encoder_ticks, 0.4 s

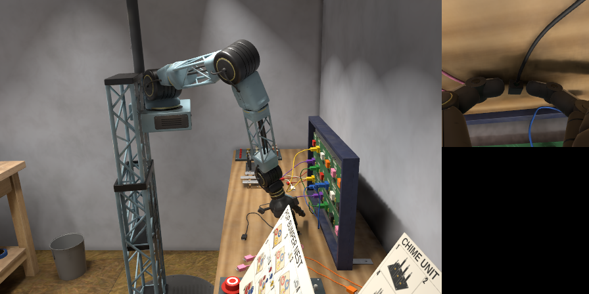R joints 58 74 22 113 16 -25 -139, 560 -320 7, 37 -8 -93, 35 94 5, 29, tips 0 -27 158, 30 124 157, 0 25 160, -30 122 159. Torso joints 810. Base. Camera 187 -1568 753, 7 96 -28, 100 -9 -5
2705,2894,2296,3338,2226,1768,465,29,0,-27,158,30,124,157,0,25,160,-30,122,159,810,0,0,2048

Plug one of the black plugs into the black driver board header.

2705,2895,2297,3338,2226,1768,466,21,0,-22,158,30,125,158,0,21,160,-30,125,156,810,0,0,2048
